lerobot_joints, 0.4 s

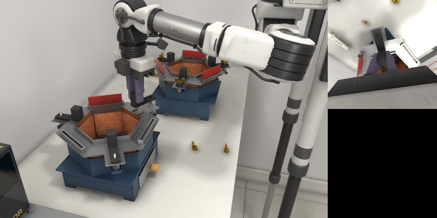R joints -96 97 80 111 79 97 103, 589 288 986, 0 -1 -100, -86 50 0, 21. Torso joints 627. Base. Camera 306 975 1369, 25 -83 -50, -96 -28 0
{"j1.pos": -95.9, "j2.pos": 97.3, "j3.pos": 79.6, "j4.pos": 111.2, "j5.pos": 79.0, "j6.pos": 97.0, "j7.pos": 103.5, "grip.pos": 19, "t1.pos": 627.1, "forward.pos": 0.0, "left.pos": 0.0, "turn_left.pos": 0.0}

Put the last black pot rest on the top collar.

{"j1.pos": -95.7, "j2.pos": 96.9, "j3.pos": 80.0, "j4.pos": 111.3, "j5.pos": 79.6, "j6.pos": 96.8, "j7.pos": 104.3, "grip.pos": 0, "t1.pos": 627.2, "forward.pos": -0.2, "left.pos": -0.1, "turn_left.pos": 0.0}
